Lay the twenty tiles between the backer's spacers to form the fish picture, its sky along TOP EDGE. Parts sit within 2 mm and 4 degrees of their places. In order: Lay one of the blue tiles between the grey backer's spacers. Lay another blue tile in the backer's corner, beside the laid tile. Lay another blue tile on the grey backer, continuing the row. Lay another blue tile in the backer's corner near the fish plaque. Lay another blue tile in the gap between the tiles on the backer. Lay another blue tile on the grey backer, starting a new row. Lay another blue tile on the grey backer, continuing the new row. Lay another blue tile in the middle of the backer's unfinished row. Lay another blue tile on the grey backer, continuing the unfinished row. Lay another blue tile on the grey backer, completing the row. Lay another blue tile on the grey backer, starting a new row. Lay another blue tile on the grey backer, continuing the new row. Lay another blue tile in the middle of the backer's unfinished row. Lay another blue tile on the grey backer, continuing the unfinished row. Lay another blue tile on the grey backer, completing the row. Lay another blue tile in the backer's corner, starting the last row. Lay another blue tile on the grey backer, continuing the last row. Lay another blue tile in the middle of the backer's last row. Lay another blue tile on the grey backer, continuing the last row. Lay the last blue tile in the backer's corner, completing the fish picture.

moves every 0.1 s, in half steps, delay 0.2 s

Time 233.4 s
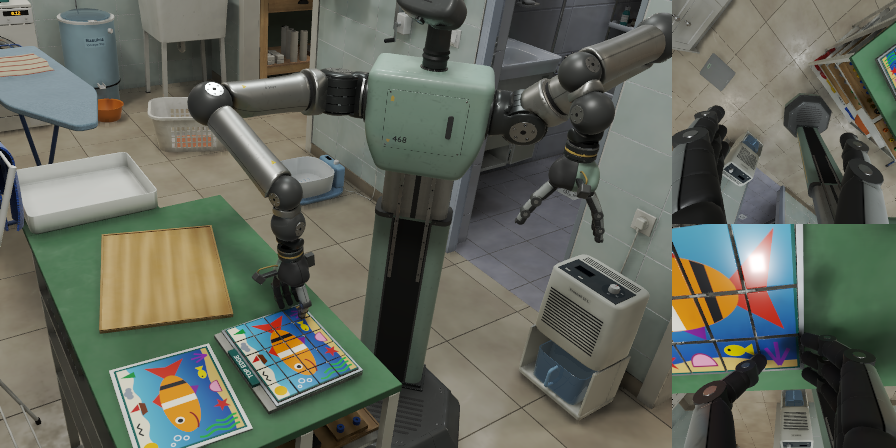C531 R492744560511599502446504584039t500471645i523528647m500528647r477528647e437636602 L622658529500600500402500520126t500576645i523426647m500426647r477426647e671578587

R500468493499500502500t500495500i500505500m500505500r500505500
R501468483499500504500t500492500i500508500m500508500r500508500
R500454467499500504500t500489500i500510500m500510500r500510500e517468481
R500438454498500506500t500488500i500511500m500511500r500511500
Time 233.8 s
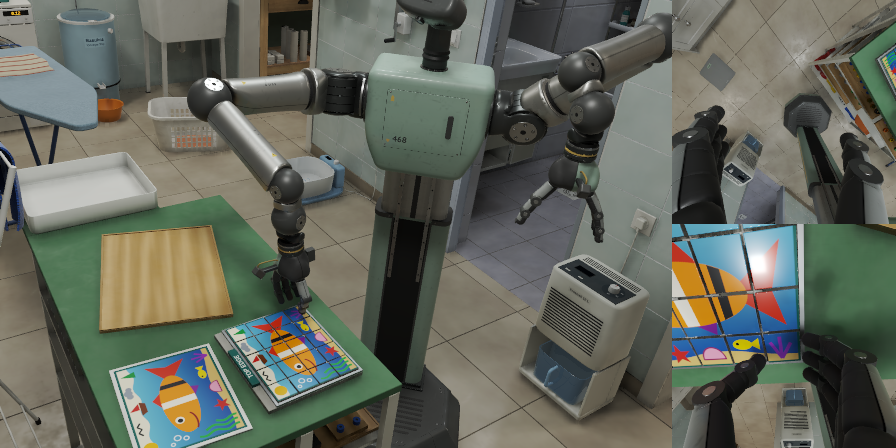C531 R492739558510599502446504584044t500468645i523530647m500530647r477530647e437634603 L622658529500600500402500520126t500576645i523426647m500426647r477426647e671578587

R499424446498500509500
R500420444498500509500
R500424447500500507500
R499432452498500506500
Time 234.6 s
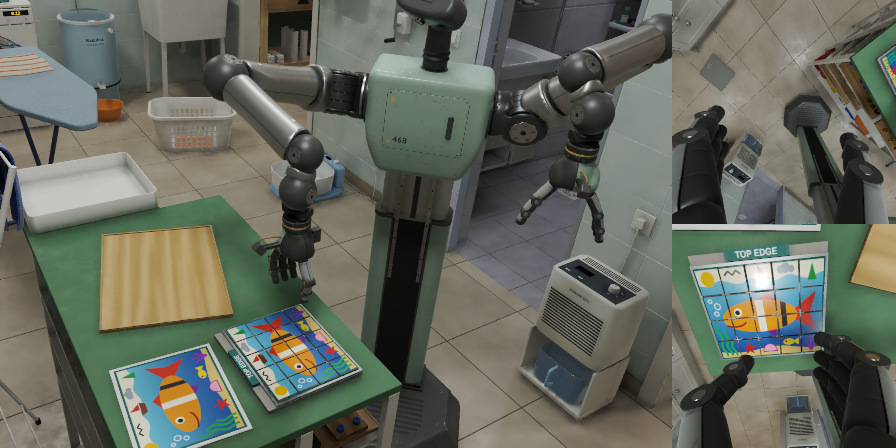C531 R491712538501600500446501584069t500456645i523542647m500542647r477542647e447618594 L622658529500600500402500520126t500576645i523426647m500426647r477426647e671579587

Re508494496
hold
hold
hold
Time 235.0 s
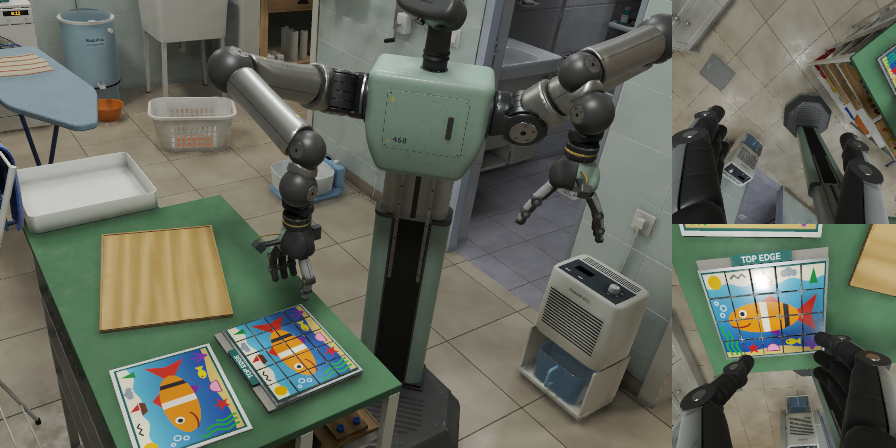C531 R491710537500600500446500584069t500456645i523543647m500542647r477542647e450613594 L622658529500600500402500520126t500576645i523426647m500426647r477426647e671579588

R500498503
hold
hold
hold
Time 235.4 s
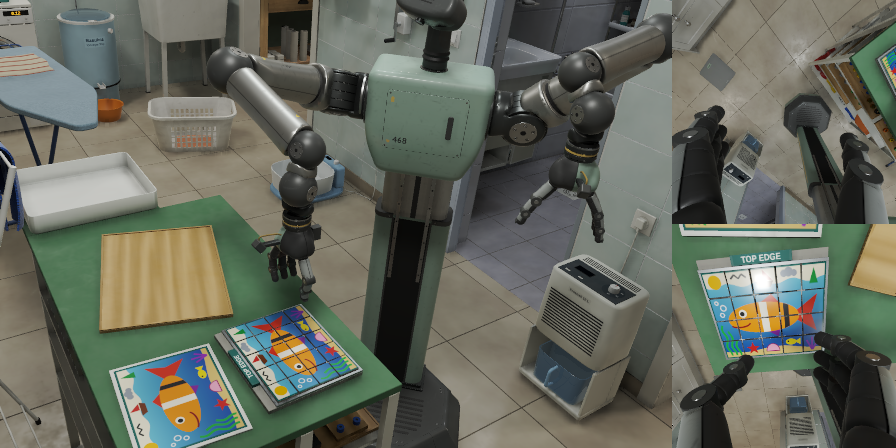C531 R491710537500600500446500584069t500456645i523543647m500542647r477542647e450613594 L622658529500600500402500520126t500576645i523426647m500426647r477426647e671579588

hold
hold
hold
hold
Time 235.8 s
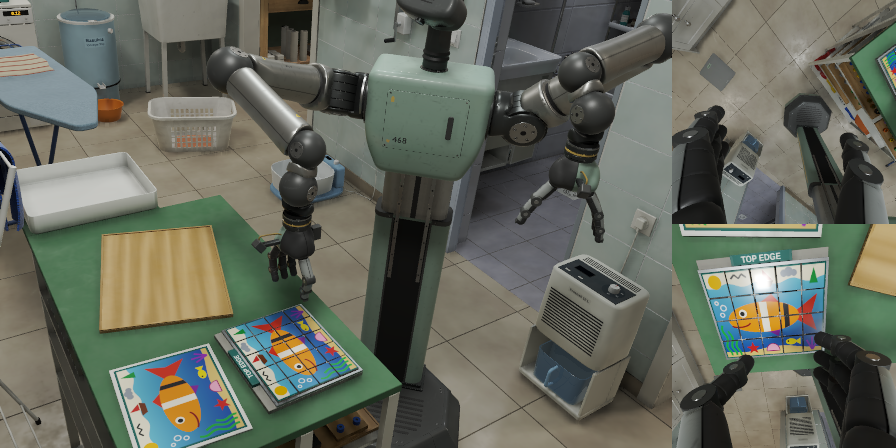C531 R491710537500600500446500584069t500456645i523543647m500542647r477542647e450613594 L622658529500600500402500520126t500576645i523426647m500426647r477426647e671579588

done
